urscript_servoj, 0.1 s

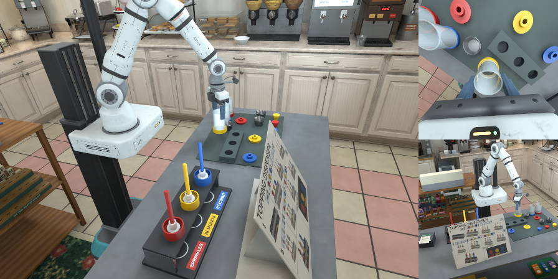R joints -27 25 121 1 34 -21, 453 202 134, 0 1 -100, 74 -68 -1, 56. Torso joints 546. Base. Camera 799 -819 690, -31 78 -54, 94 33 -6
servoj([-0.4714, 0.4341, 2.1124, 0.0135, 0.5948, -0.3675])
rq_move(125)
set_torso([0.546])
set_base([0.000, 0.000, 0.0000])

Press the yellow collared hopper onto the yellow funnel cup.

servoj([-0.4362, 0.3318, 2.0976, 0.0115, 0.7124, -0.3771])
rq_move(144)
